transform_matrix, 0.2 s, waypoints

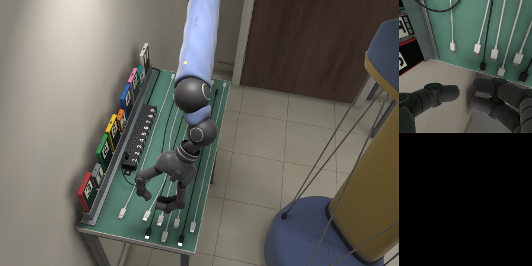R 777 -161 926, 59 11 -80, -68 60 -42, 17, tips 0 -20 159, 15 19 160, -15 19 160. Base. Camera 896 324 1889, -28 -54 -79, -91 41 4
matrix: -0.434 -0.677 0.594 0.777 -0.791 0.602 0.108 -0.161 -0.431 -0.423 -0.797 0.926; gripper: 0.017; thumb: 0.000 -0.020 0.159; index: 0.015 0.019 0.160; middle: -0.015 0.019 0.160
base: 0.000 0.000 0.000

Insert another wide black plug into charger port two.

matrix: -0.518 -0.747 0.417 0.790 -0.799 0.597 0.076 -0.156 -0.305 -0.294 -0.906 0.906; thumb: 0.000 -0.021 0.159; middle: -0.015 0.019 0.161
